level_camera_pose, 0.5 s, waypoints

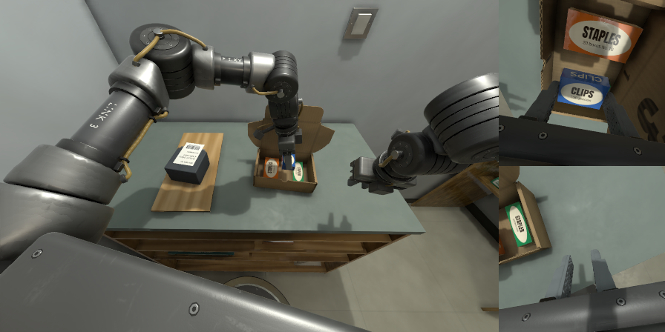R 306 385 268, 10 93 36, 97 0 -25, 27. L 140 426 402, 24 97 -4, 15 0 99, 61. Base. Head 14 49. Camera 531, 0 76 65, 100 0 0
R577596317510593536597500475027 L535607351524597496515500599061 B500500500 E500500

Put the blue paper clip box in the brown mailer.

L535622351524597496514500599057 E499500
